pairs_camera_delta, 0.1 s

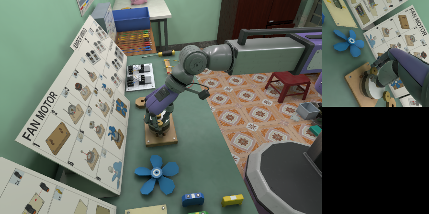R -5 53 636, -1 66 75, -87 37 -34, 16, tips 12 31 122, 24 62 123, 6 63 122, -9 29 71, -16 30 61. Base. Camera 538, -7 -76 -65

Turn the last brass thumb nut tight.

position x=-1 y=-1 z=+0 rotation rx=+1.2 ry=+9.1 rz=+8.1 grip=-16 thumb thumb_x=+8 thumb_y=+32 thumb_z=-16 index index_x=-3 index_y=-16 index_z=-5 middle middle_x=+0 middle_y=-14 middle_z=-7 ring ring_x=+0 ring_y=-1 ring_z=-4 little little_x=+0 little_y=+0 little_z=-2 | base forward=+0 left=+0 turn_left=+0.0
